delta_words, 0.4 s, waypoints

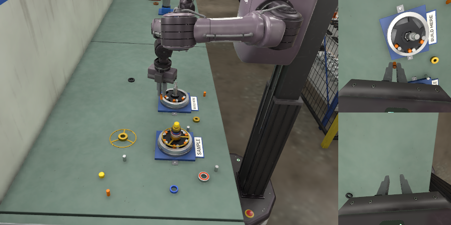R 103 641 1343, 0 100 0, 100 0 -1, 28. L 1 667 964, 0 100 -1, 93 -1 -36, 10. Base. Camera 762, 3 62 78, 100 -5 0

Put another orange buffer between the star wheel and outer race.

R right 0 tipaway 0 L right 22 down 5 away 82 cw 8 close 2 B500500500
